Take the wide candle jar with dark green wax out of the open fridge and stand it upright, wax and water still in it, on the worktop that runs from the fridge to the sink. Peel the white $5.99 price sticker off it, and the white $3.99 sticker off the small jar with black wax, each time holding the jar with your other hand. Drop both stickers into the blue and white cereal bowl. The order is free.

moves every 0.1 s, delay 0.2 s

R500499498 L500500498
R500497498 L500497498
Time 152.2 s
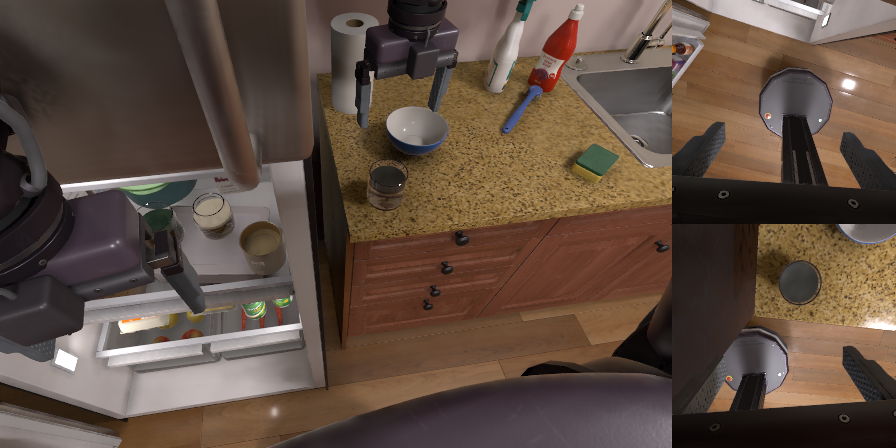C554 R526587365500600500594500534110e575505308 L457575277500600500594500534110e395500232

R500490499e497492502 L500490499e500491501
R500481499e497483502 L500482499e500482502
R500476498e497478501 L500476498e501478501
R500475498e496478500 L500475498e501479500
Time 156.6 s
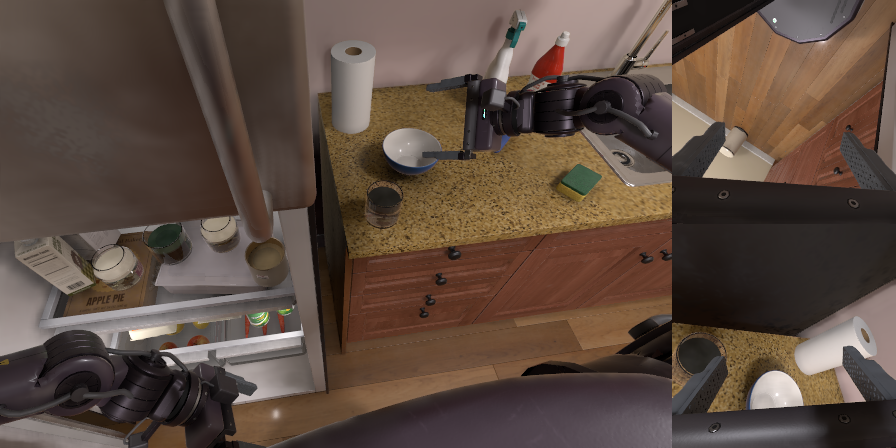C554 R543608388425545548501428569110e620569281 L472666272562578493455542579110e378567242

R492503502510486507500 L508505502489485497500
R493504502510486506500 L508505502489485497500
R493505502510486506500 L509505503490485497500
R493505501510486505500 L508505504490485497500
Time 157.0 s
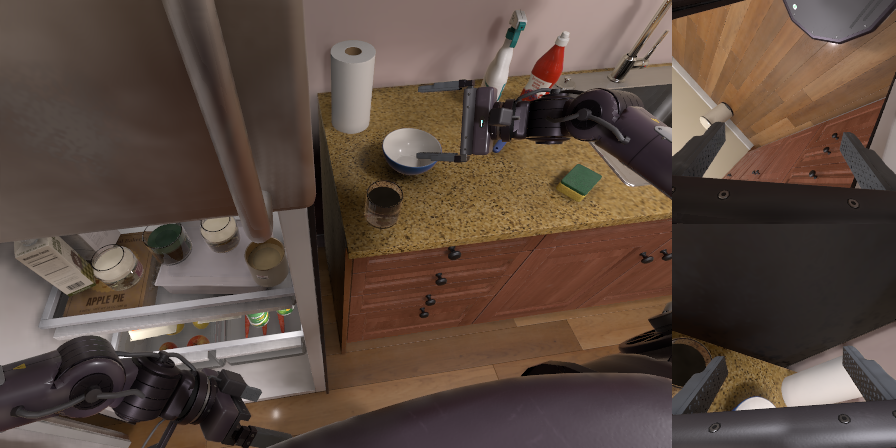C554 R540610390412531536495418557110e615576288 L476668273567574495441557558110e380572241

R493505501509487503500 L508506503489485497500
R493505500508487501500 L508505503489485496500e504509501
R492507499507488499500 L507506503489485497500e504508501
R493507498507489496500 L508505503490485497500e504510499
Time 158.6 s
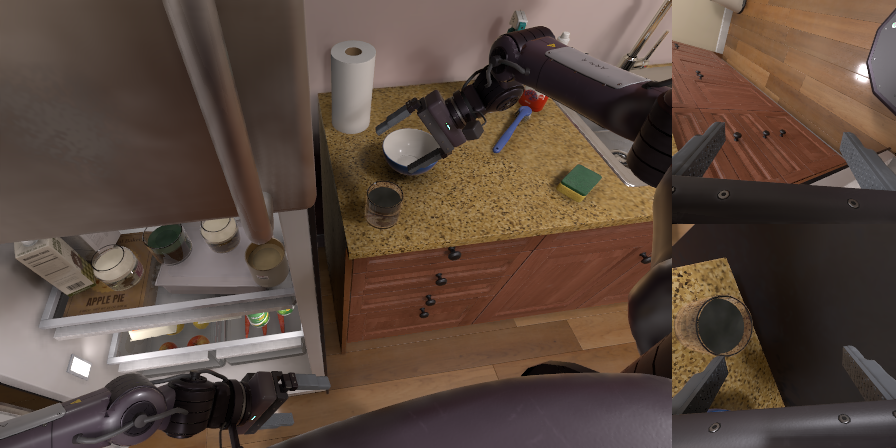C554 R531628389427568493431428508110e590558318 L490678280576564514444574462110e386589237

R496511495505493483500
R496510496505493483500
R496510496505493484500
R496510496505493484500 L500499499
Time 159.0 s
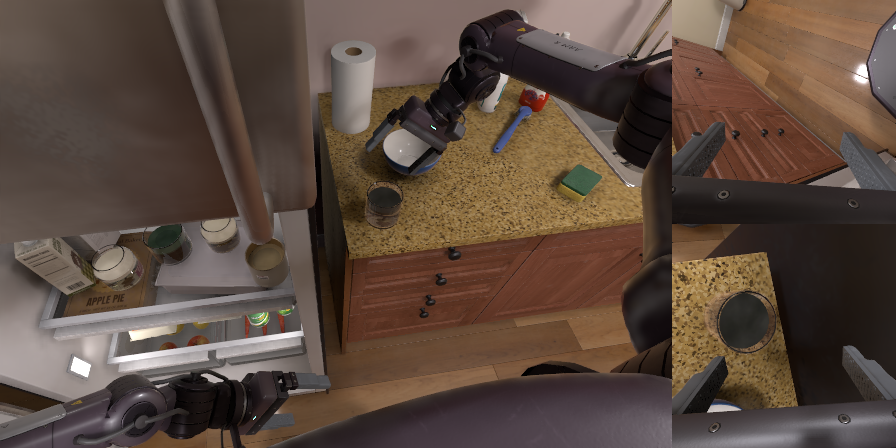C554 R529633387445583492416445497110e586555320 L490678280575564514444574462110e386589237

R496510496504493483500
R496509496504494483500
R497509497505494483500
R498509497505493484500
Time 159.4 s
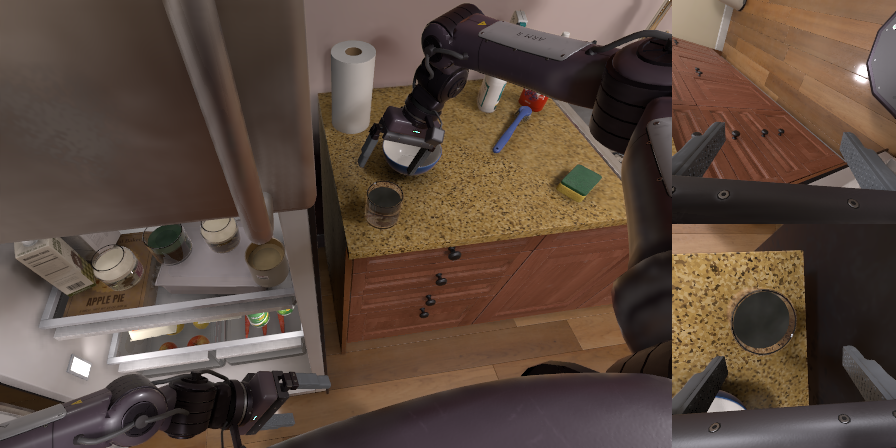C554 R528638387472596494406471483110e577551324 L490678280575564514444574462110e386589237

R497507497504493485500
R498506497504495487500
R498504497503496490500
R500502497501498494500
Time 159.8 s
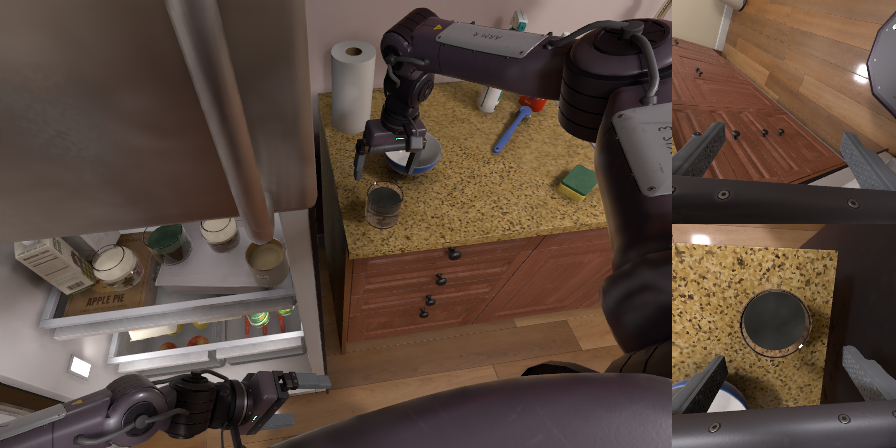C554 R527642386493600498404492473110e570549326 L490678280575564514444574462110e386589237

hold
hold
R500500499
hold
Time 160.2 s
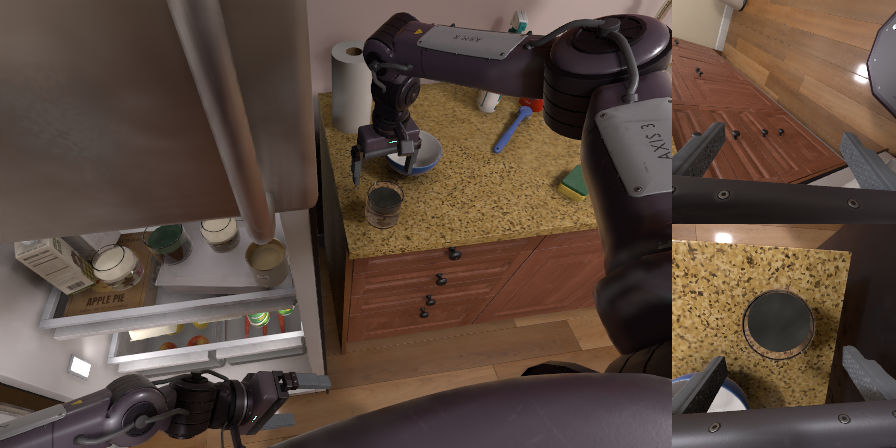C554 R527643386500600500404500471110e566549327 L490678280575564514444574462110e386589237

hold
R500499498
hold
L500499498
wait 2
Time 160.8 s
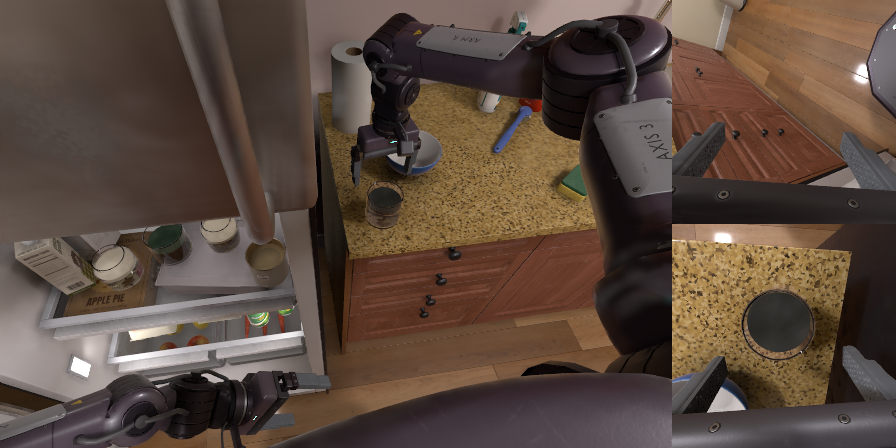C554 R527643386500600500404500471110e565549327 L490678280575564514444574462110e386589237

hold
R502505493500501500500
R505511489500503500500
R506516487500503500500
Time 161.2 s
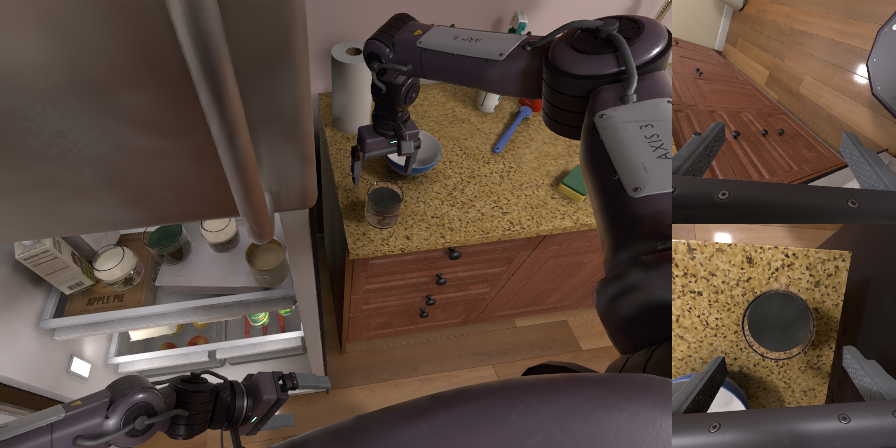C554 R527643386500600500404500471110e565549327 L490678280575564514444574462110e386589236

R506518489501503500500
R504520492
R501520496
R499518498
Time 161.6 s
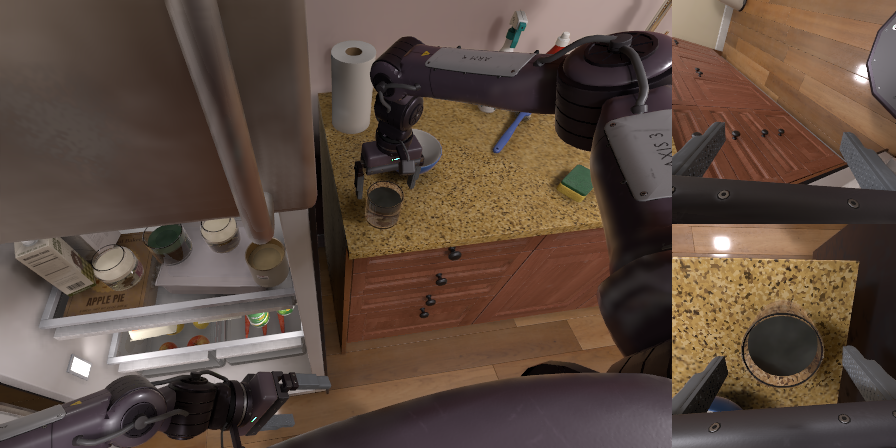C554 R529652381500600500403500475110e570553326 L490678280575564514444574462110e386589237

R500514498
R500507498
hold
hold
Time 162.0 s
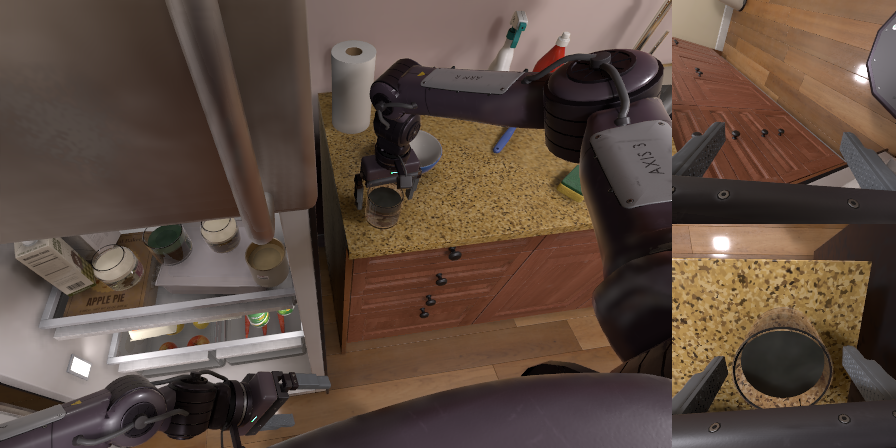C554 R529658381500600500403500475110e569556326 L490678280575564514444574462110e386589236

R501499499500500500460
R501499499500500500460
R500499498500500500460
R500499498
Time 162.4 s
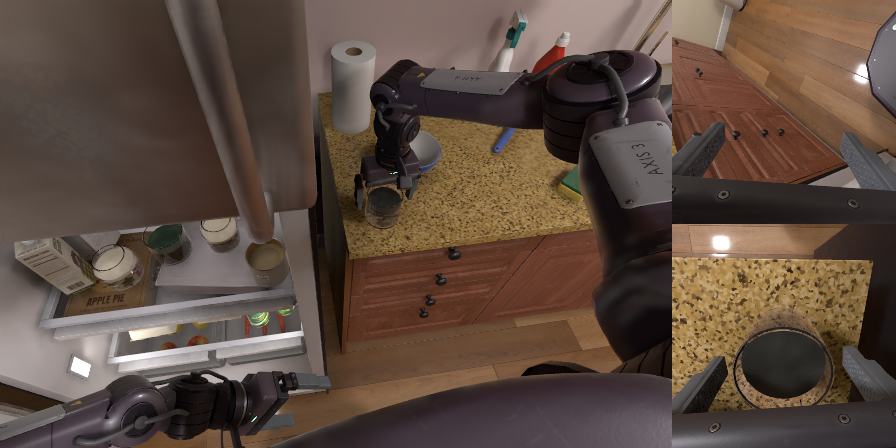C554 R529658381500600500403500475110e569557326 L490678280575564514444574462110e386589237

hold
R500499499500500500460
R500499499500500500460
R500499498500500500490
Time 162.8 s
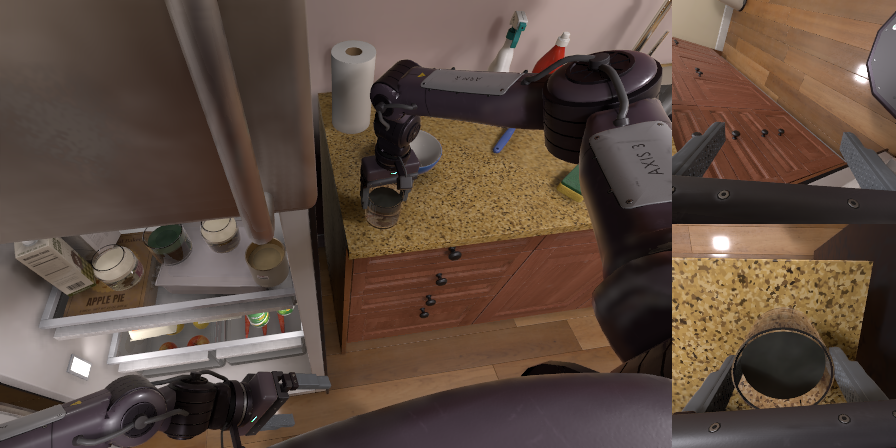C554 R529658381500600500403500475082e569557326 L490678280575564514444574462110e386589237

R500499498500500500490
R500499498500500500490
hold
hold
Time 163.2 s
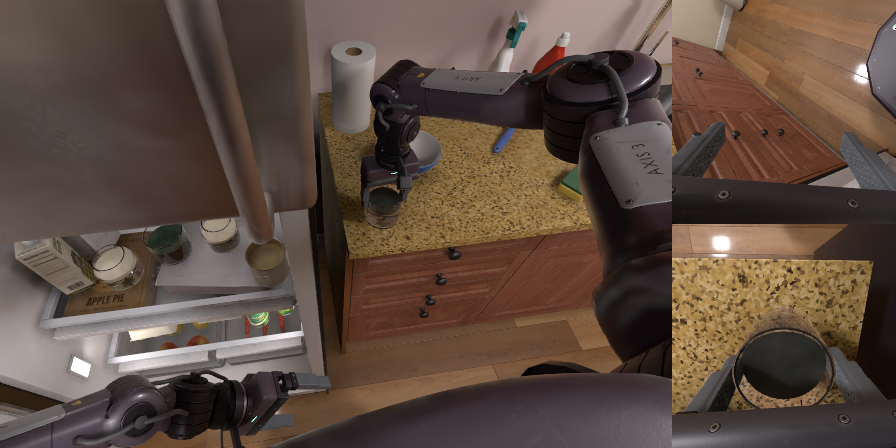C554 R529658381500600500403500475082e569557326 L490678280575564514444574462110e386589236

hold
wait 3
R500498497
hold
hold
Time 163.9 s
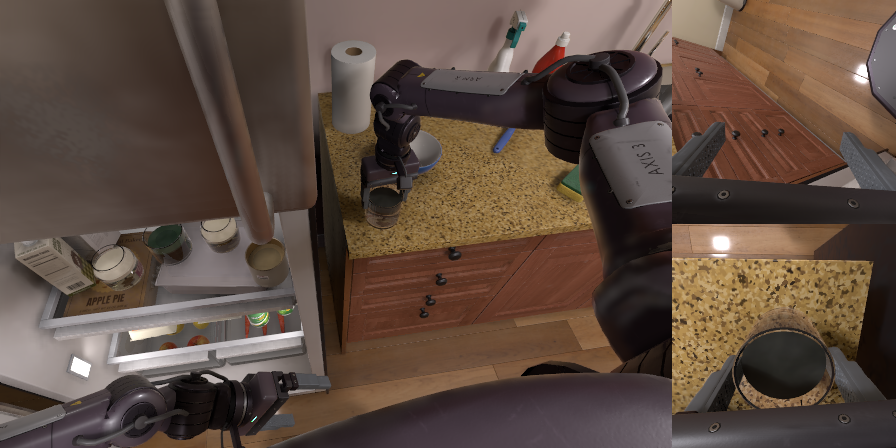C554 R529658381500600500403500475082e569557326 L490678280575564514444574462110e386589236

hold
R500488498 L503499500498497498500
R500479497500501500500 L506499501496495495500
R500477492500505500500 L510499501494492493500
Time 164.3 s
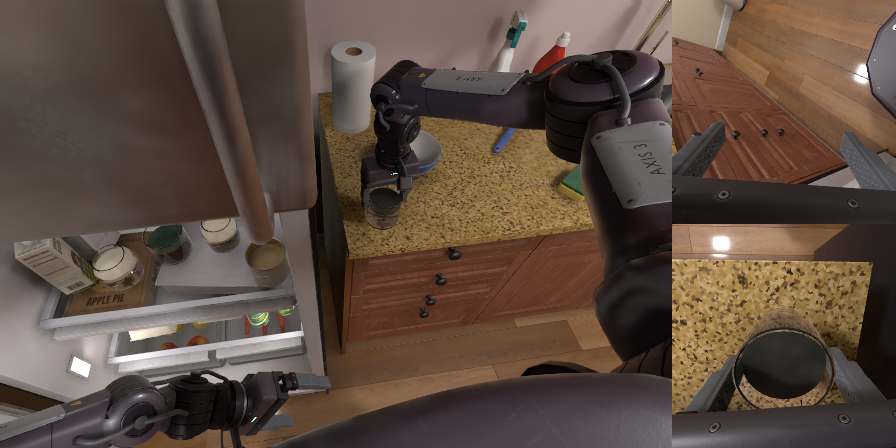C554 R529657380500600500403500475082e570556326 L491678280576563514446574460110e386589236

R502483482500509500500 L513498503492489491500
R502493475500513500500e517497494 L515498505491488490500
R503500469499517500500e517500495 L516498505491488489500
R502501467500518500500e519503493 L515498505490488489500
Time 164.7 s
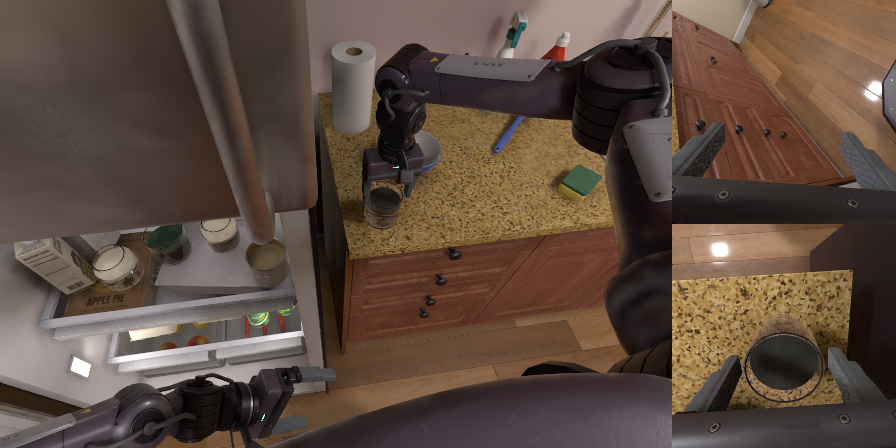C554 R530650374500600500401500488082e577553324 L496677282581555519463574444110e389594235

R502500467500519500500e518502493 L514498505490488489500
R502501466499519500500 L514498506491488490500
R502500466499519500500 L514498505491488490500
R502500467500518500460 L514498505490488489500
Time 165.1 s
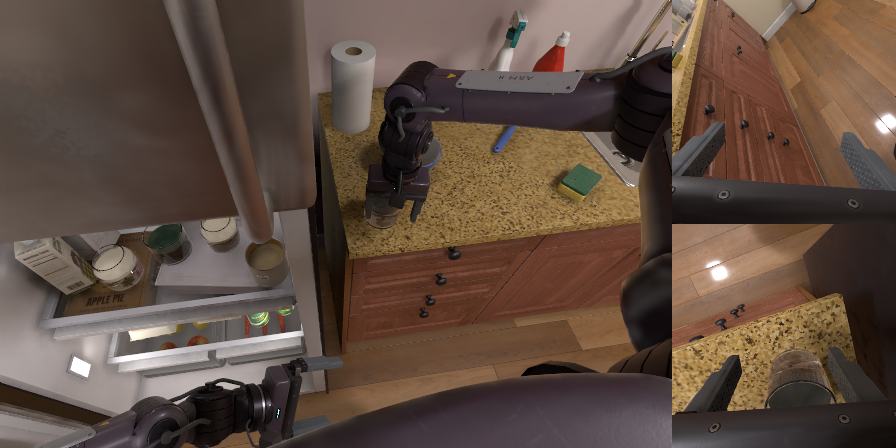C554 R531650360500600500401500517078e586553321 L503676285585545527486569429110e392600232

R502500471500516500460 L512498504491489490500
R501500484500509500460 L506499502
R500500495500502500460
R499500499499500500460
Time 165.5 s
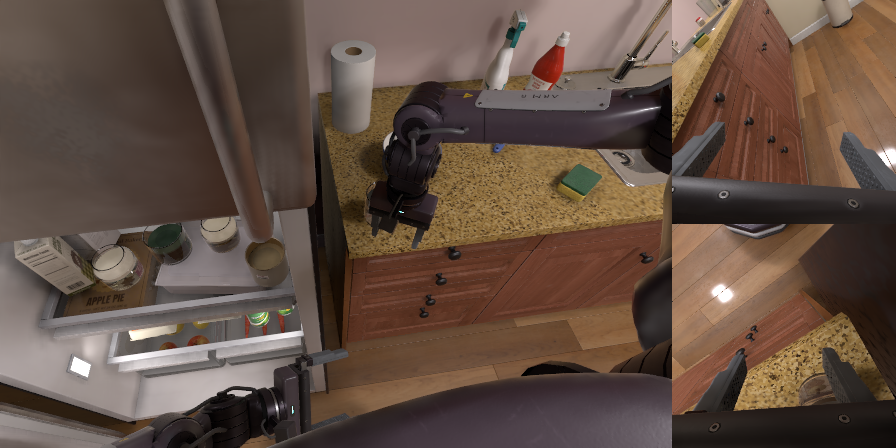C554 R531651350500600501408500538071e592554318 L507676287586537534506560420110e396605229

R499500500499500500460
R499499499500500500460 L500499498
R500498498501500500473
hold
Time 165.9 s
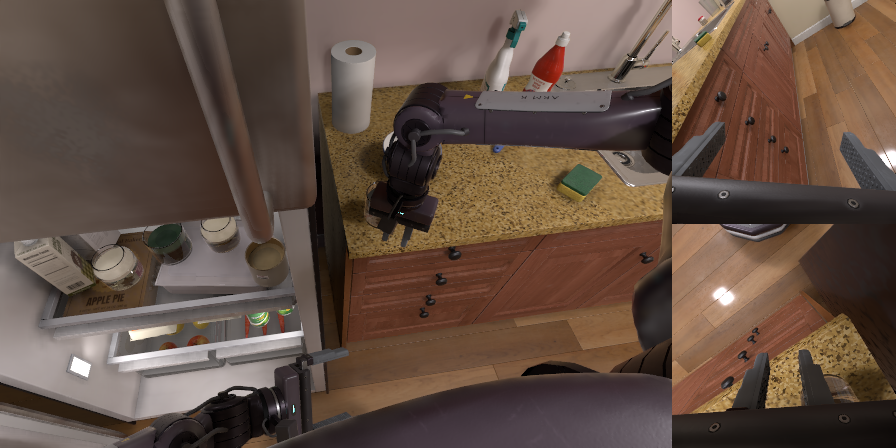C554 R531651350500600500408500538020e592554317 L507676287586537534505560420110e396605229

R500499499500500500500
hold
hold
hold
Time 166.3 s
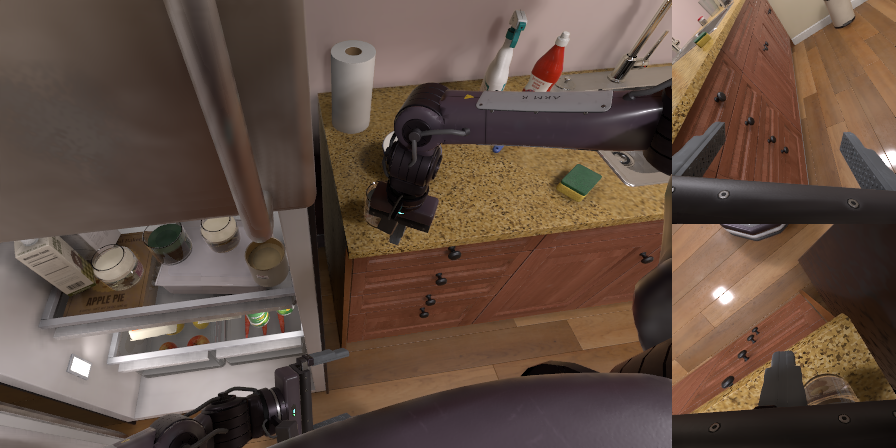C554 R531651350500600500408500538000e592554318 L507676287586538534505560420110e396605229

R499494506500496500540
R498488514500492500540
R496483522500487500540
R495481528500483500540e482483510
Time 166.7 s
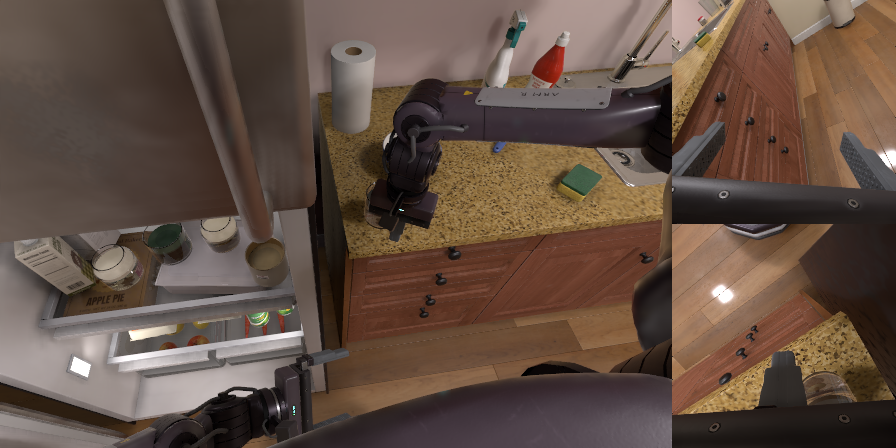C554 R531649353500600500406500533000e590553318 L507676287586538534505560420110e396605229

R495485532501482500540e476482511
R495490534501481500540
R495495533500481500540
R495496533500481500540
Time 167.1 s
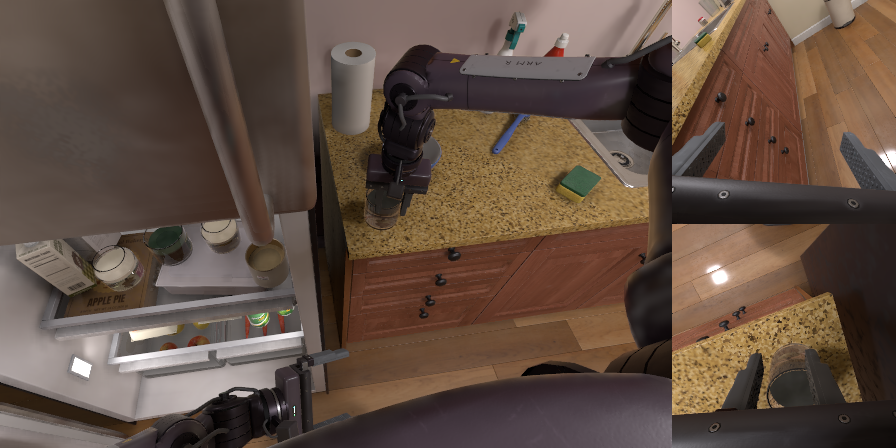C554 R529644367500600500400500506054e582549322 L507677287586537534505560420110e396605229

R496497531501482500540
R495497528501483500528
R497498521501487500500
R498498514500491500500
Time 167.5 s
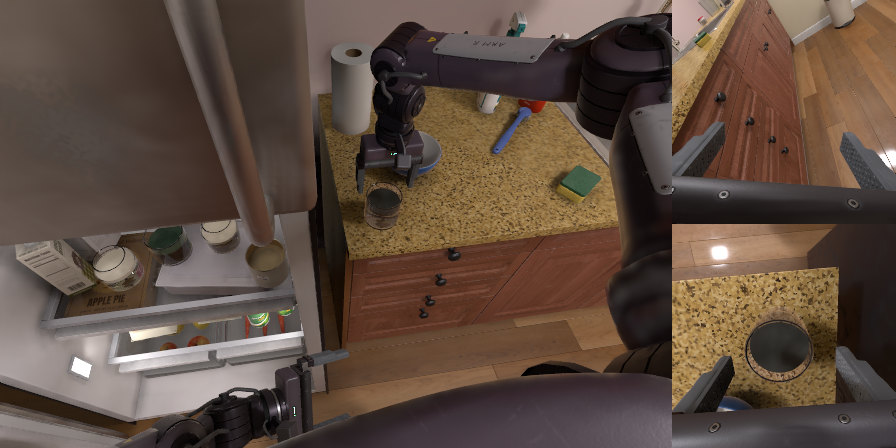C554 R527643381500600500402500478110e570548326 L507677287586537534505560420110e396605229

R500499506
hold
R500499498501500500500
hold
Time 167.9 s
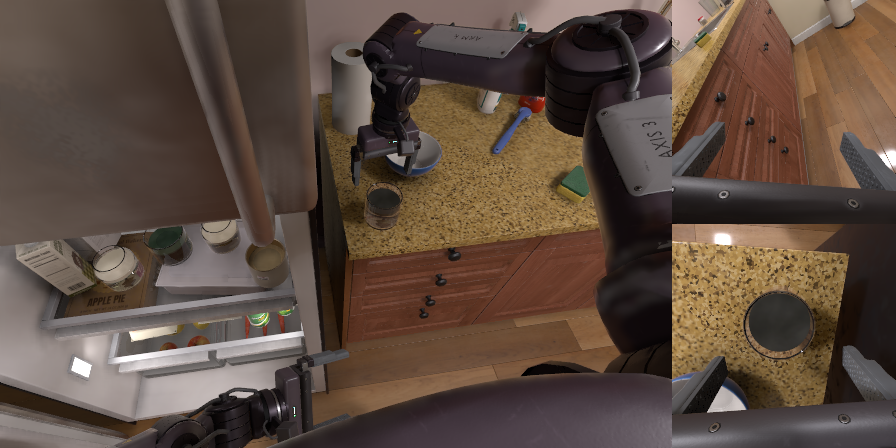C554 R527643386500600499404500471110e566548327 L508677287586537534505560420110e397605229

hold
R502506494500502500500
R504513490500503500500
R505518489500504500500
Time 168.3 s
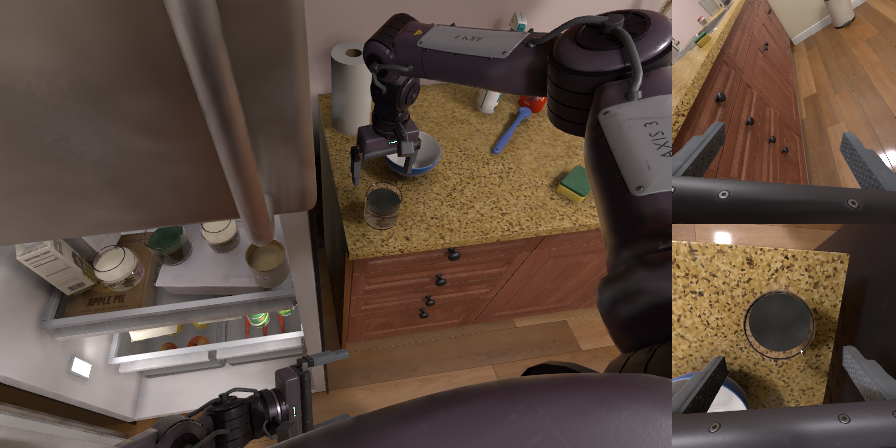C554 R526643386500600500404500471110e566548327 L507677287586537534505560420110e396605229

R505520490500504500500
R504522492
R501521496
R499518498
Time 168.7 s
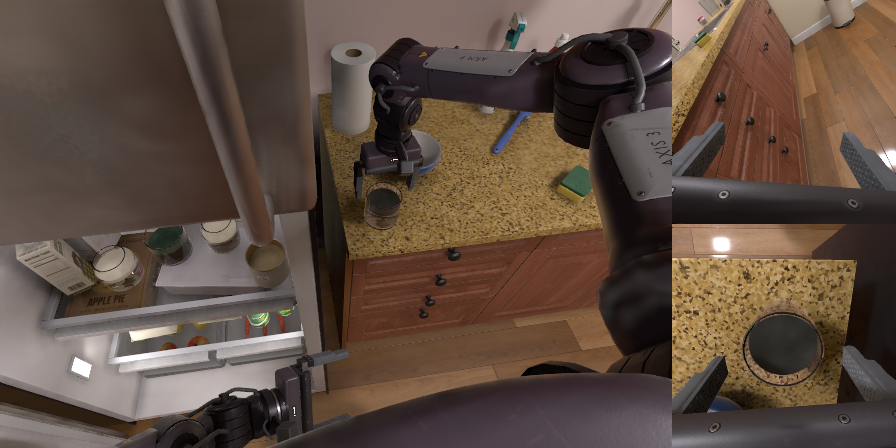C554 R529651382500600500403500476110e569552326 L507677287586537534505560420110e396605229

R499514498
R500507498
hold
R500499499
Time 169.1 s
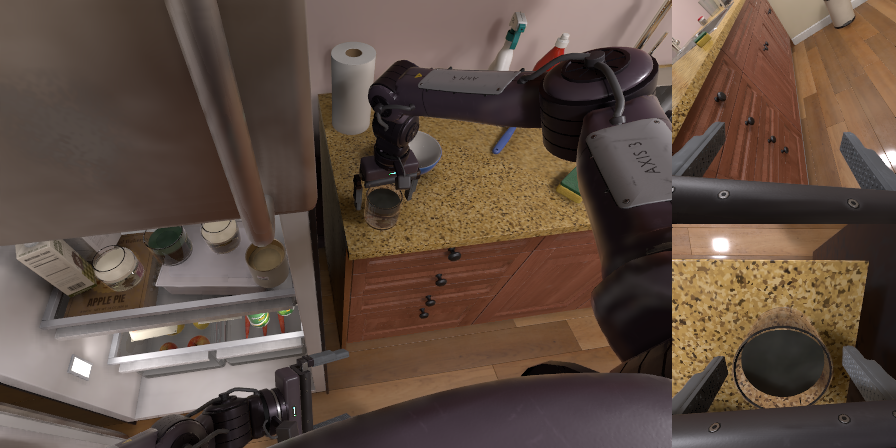C554 R529659381500600500403500476110e568556326 L508677287586537534505560420110e397605229

R500499499500500500460
R500499498500500500460
R500499498500500500460
hold
hold
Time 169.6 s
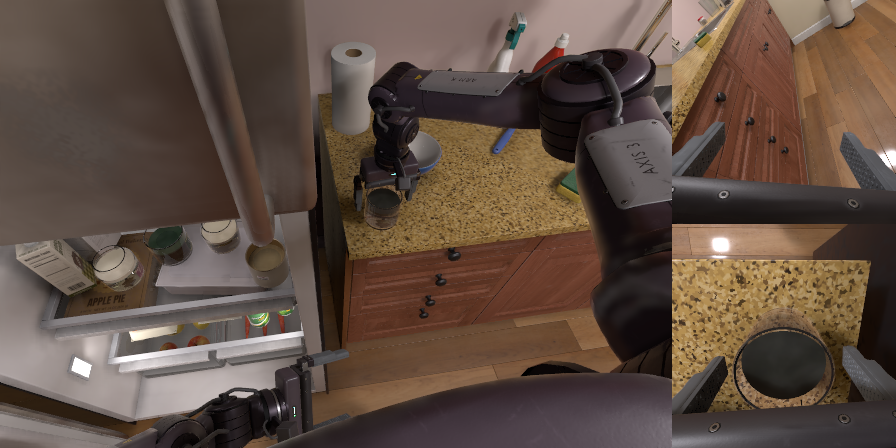C554 R529659381500600500403500476110e568557327 L507677287586537534505560420110e396605229

R500499498501500500460
R500499499501500500460
R500499499500500500490
R500499499500500500490
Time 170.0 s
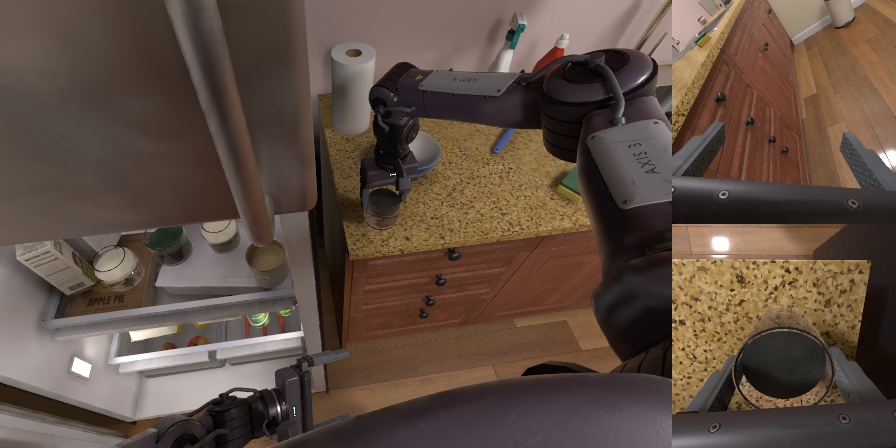C554 R529659381500600500403500476082e568556326 L507677287586537534505560420110e396605229

R500499499500500500490
hold
hold
hold
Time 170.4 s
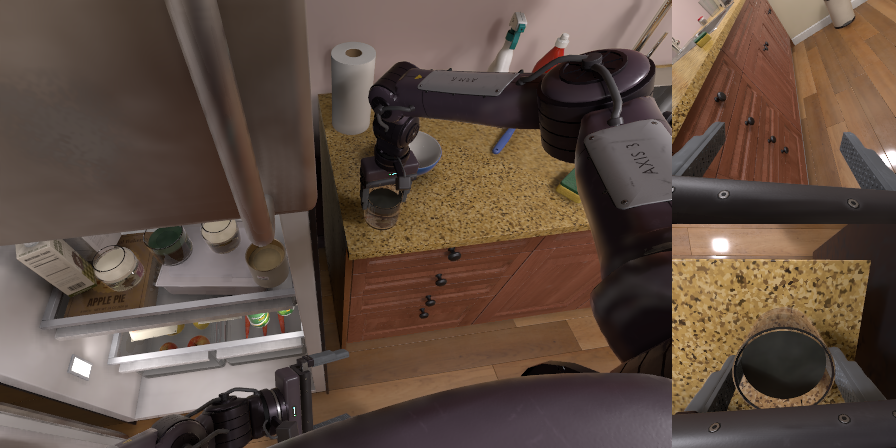C554 R529659381500600500403500476082e568557327 L507677287586537534505560420110e396605229

hold
R500489498 L500500499500500500460
R500480497501501500500 L500500499500500500460
R500477492501505500500 L500499498500500500460
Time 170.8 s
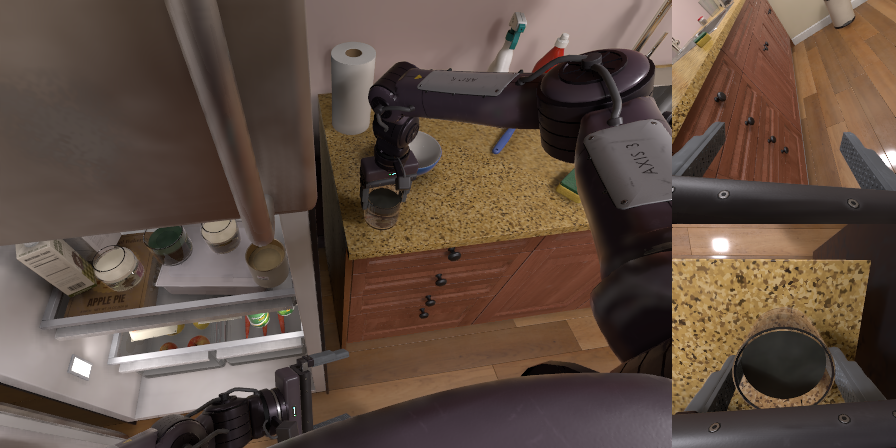C554 R529659381500600500403500476082e568557327 L507677287586537534505560420110e396605229

R501482483500509500500 L500499498500500500460
R501489475500513500500 L500499498500500500460
R502496468500517500500 L500499498500500500460
R501499466500518500500 L499499499501500500460
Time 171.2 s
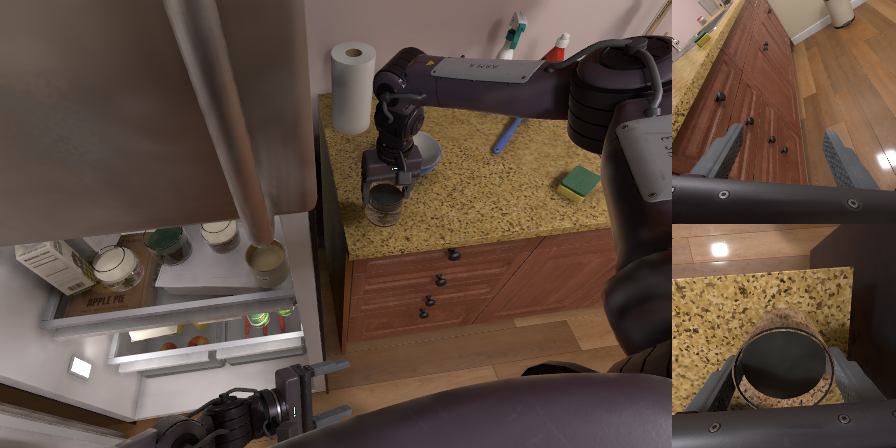C554 R529651375500600501401500489082e576553324 L508677287586538534505560420061e396605228

R502499466499518500500 L499500499501500500460
R501499467499519500500 L499500499500500500468
R501499467500519500500e515502493 L500499499
R502499466500519500500e514499493 L503499500498498498500
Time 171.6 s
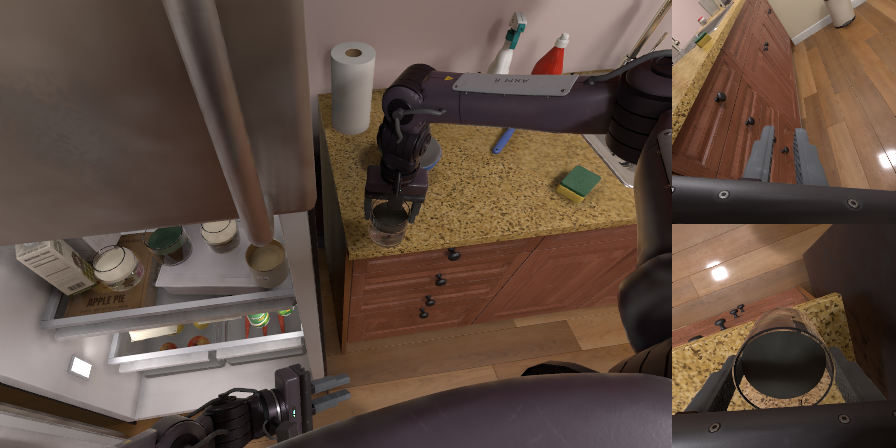C554 R530652362500600500401500514082e583554322 L507677287586537534505561421011e396605228

R502499467500519500500 L505499501496495495500
R501499467500518500500 L509499503494492493500
R502501466499518500500 L511499504492490492500
R503503468499519500500 L512498505491488490500
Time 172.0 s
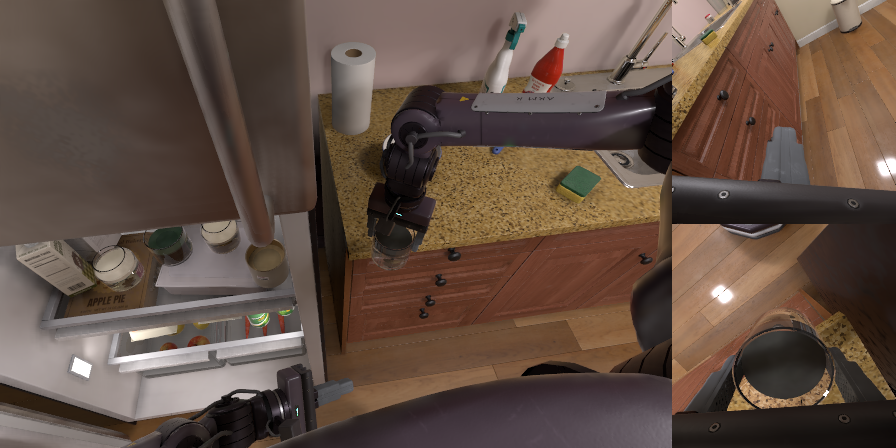C554 R531652347500600501410500545082e592555317 L510677288586534538515555418000e399608227

R504506469500519500500 L512499505491488490500
R504509469500518500500 L513498506491488490500
R505512470500518500500 L512498506490488490500
R505513470500519500500 L512499505490488489500
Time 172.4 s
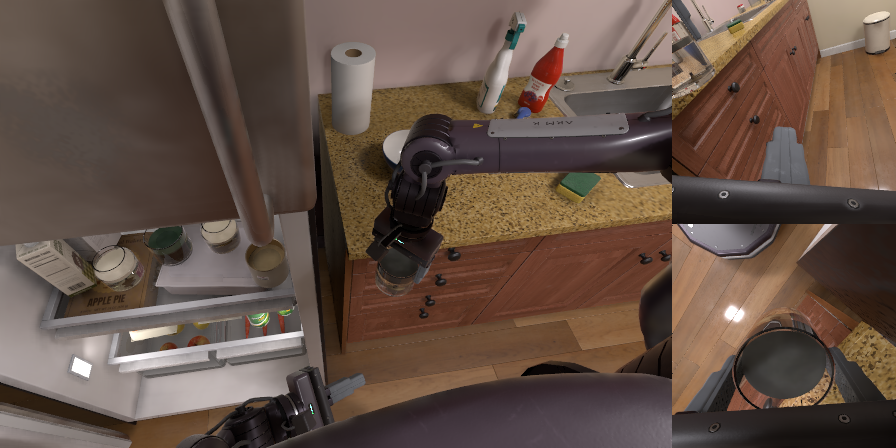C554 R532656333500600500427500568082e597558314 L515676291583528549537539416000e405613223

R505514470499519500500 L512499506491488489500
R505514470499518500500 L512499505491488490500
R505513471500518500500 L512499505491488490500
R505512472500517500500e503504496 L513499507491489491500
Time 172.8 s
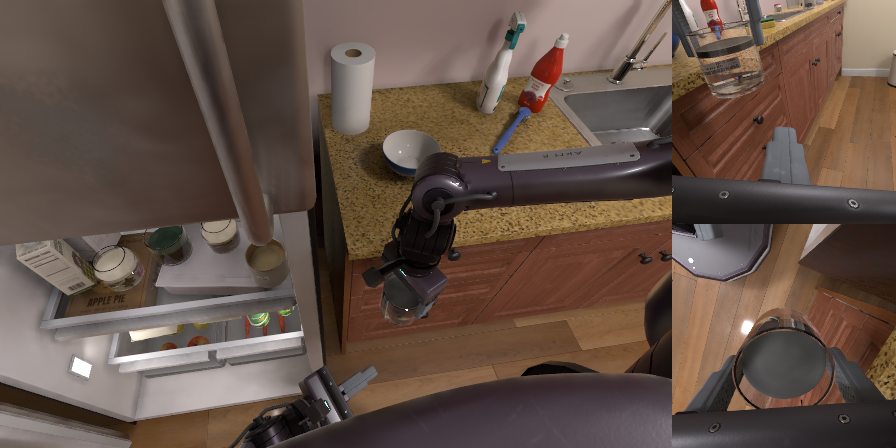C554 R535663321500600500449500586082e600562310 L521676294577523560557519420000e413619218

R505511474500516500500 L514499509493491492500
R503508480500512500500 L514499510495493494500
R502505486500508500500 L514499512497496497500
R501502493500504500500 L515499514498498498500
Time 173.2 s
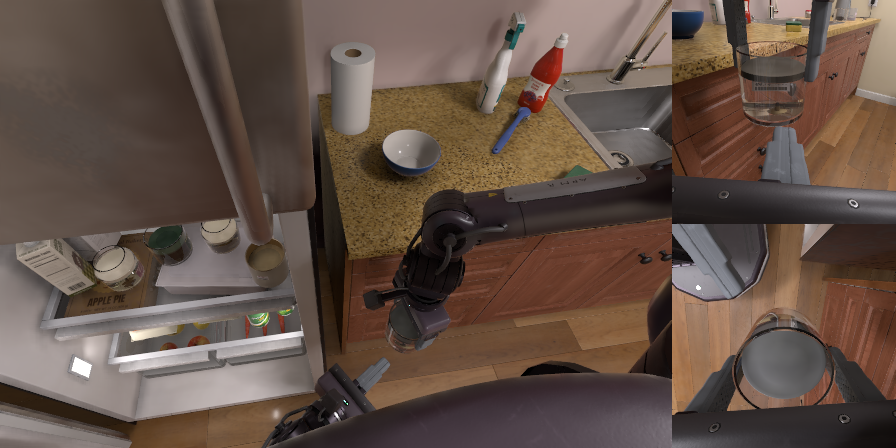C554 R537668311500600500471500596082e602564309 L527676299571521568569503427000e423623215

R500499497 L516500516
L519499518
L523497521
L524495522
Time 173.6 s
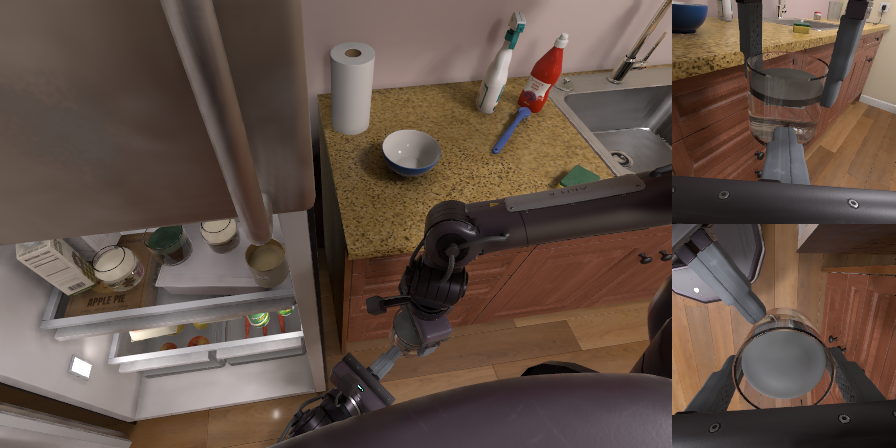C554 R540670312504600505475497597082e602564308 L532677304569521569570500429000e429625219

L525493522e523502523
L521490520502500499500
hold
R483500478489499508500 L514488515
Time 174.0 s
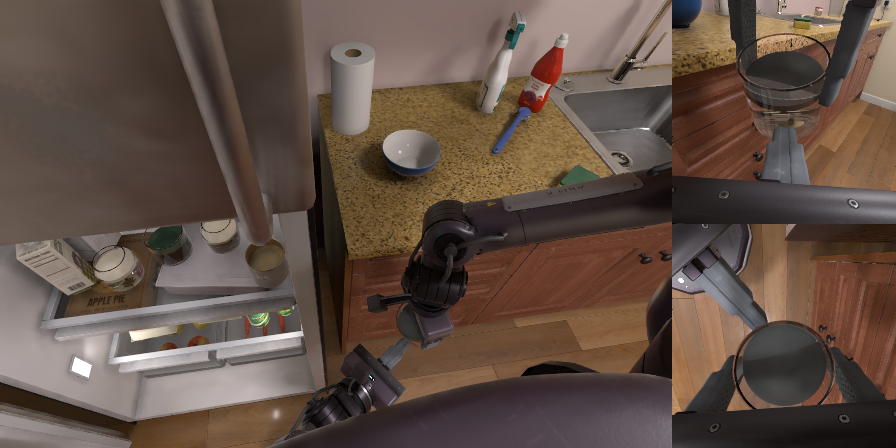C554 R541669314507599509475493597082e601564309 L537679308569523568570500429000e433625222

hold
hold
hold
L507488509
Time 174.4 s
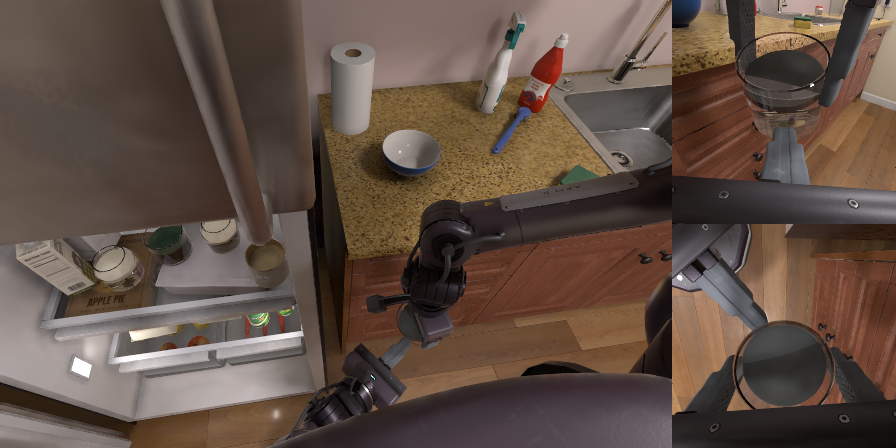C554 R541669314508599509475493597082e601564309 L537679308569523568570500429000e434625222

L500488502503500498540
L494488496502500498540
R490500484493499506500 L490489492502500499540
R494500489495499506500 L486491488502499499540
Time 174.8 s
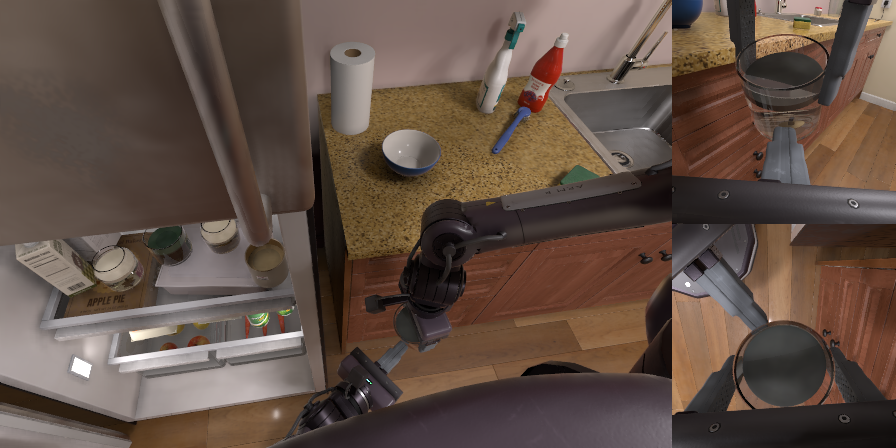C554 R539669311503600504475497597082e602564309 L534678305570523568570499429000e430625220

R499501492496499506500 L482493486502499499540
R499499499497500507500 L483499482501500499540
R499497499498500508500 L486499485501500499540
R499497499498500508500 L492499492500500500540
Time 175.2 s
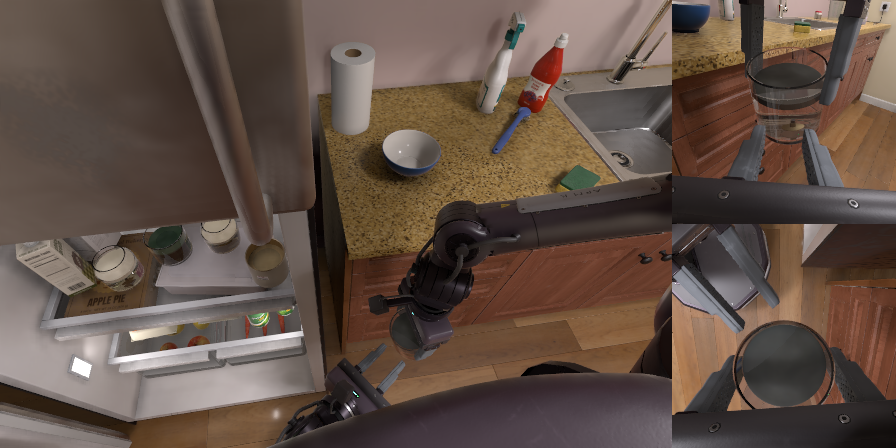C554 R537669309493600497475501597082e606563304 L527676299569521569571500429049e424623215

R499497499498500508500 L497499497500500500540
R499497500498500508500 L499499499500500500532
R500497499498500508500 L499500499
R499497498499500507500
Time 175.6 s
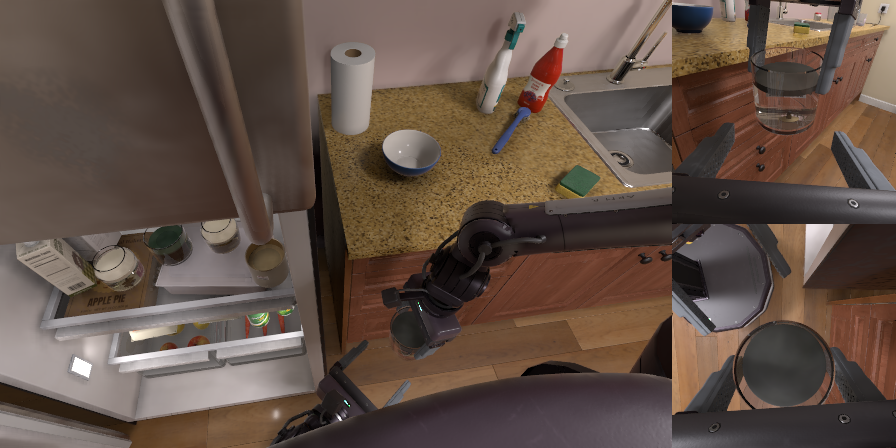C554 R537669309480598494475501597082e612561298 L525676297569521569571500429107e422622213

R499497498499500506500
hold
hold
hold
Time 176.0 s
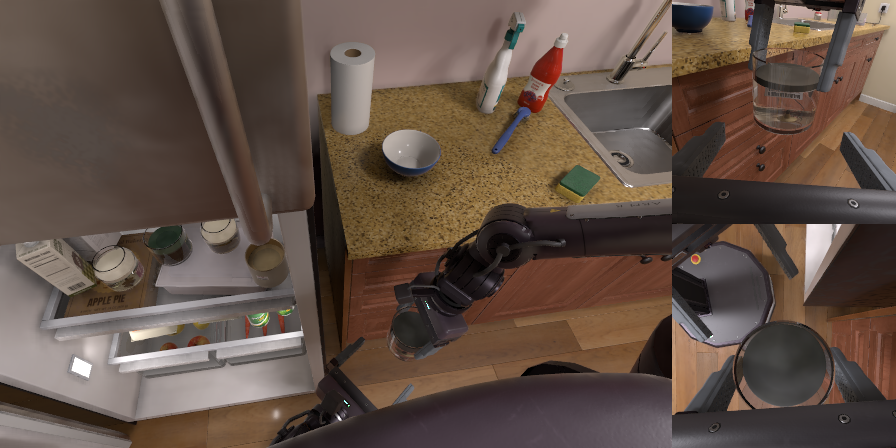C554 R537669309472596492475500597082e615560295 L525676297569521569571500429110e422622213

hold
hold
R499498499
hold
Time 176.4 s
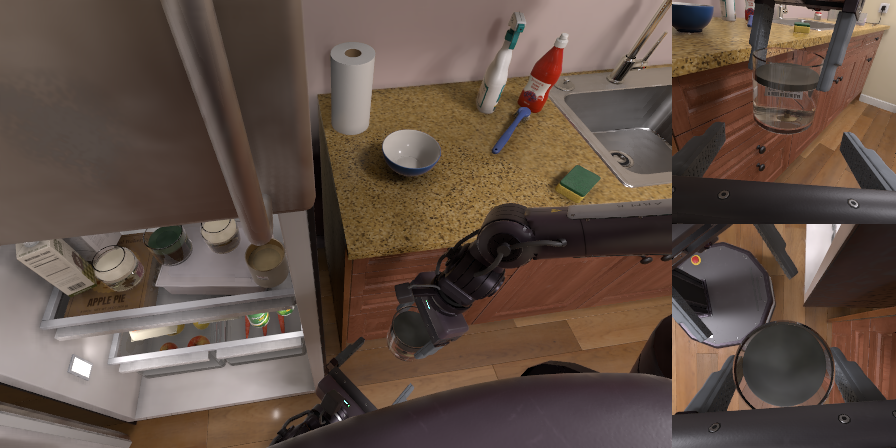C554 R537669309472596492475500597082e615560295 L525676297569521569571500429110e422622213

hold
hold
L506499505
L513499512
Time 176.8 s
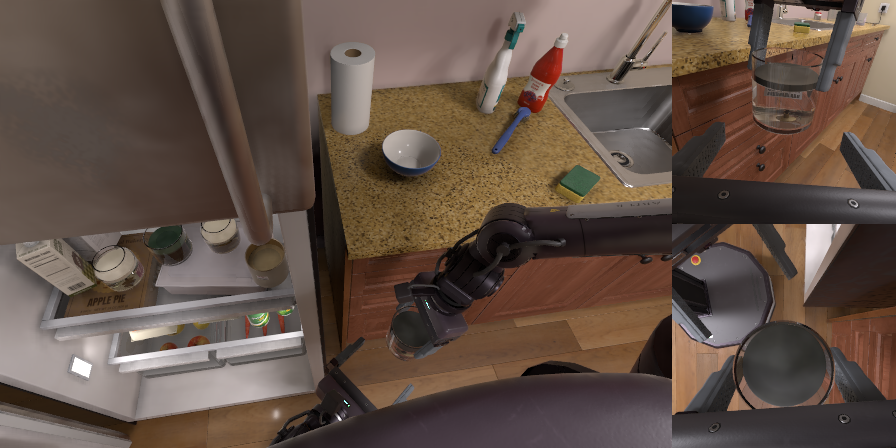C554 R536669309472596492475500597082e615560295 L525676297569521569571500429110e422622213

L518499517
L519499518
L519499518
L518499517e518502519
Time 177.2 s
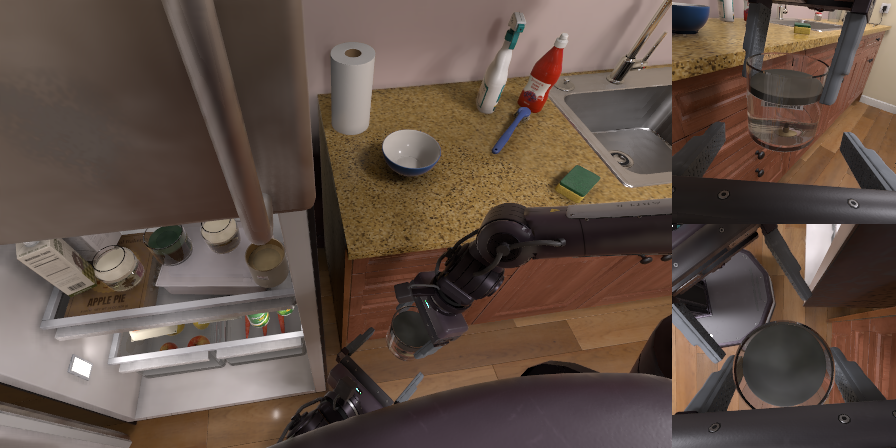C554 R536669309472596492475500597082e615560295 L532676304569521569571500429110e429624218

L516499515
L512499512
L506499506
hold
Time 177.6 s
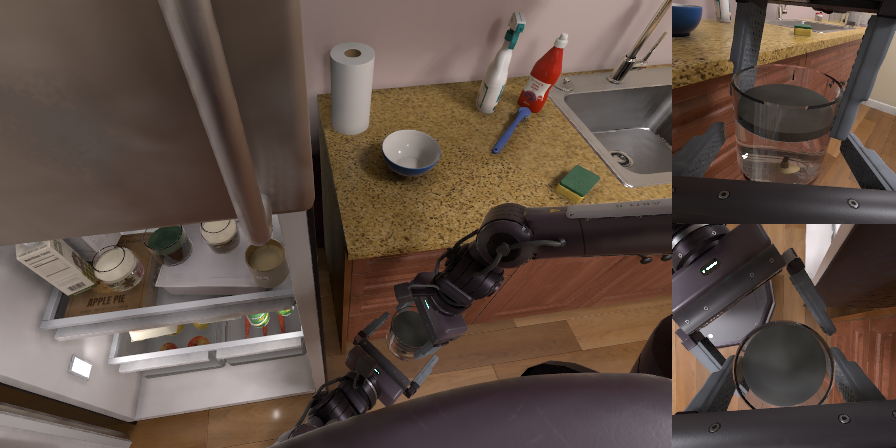C554 R536669309472596492475500597082e614560295 L540676311569521569571500429110e436625225

hold
L499499498501500500460
L500499499501500500460
L500499499500500500460
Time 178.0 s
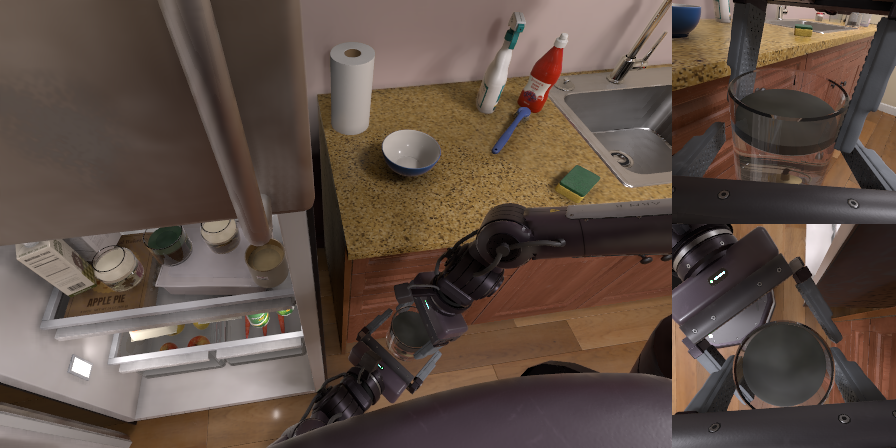C554 R536669309472596492475500597082e615560295 L540676312569521569571500429110e437625225

L499499499500500500460
L499499499500500500460
L500499498500500500490
L500499498500500500490
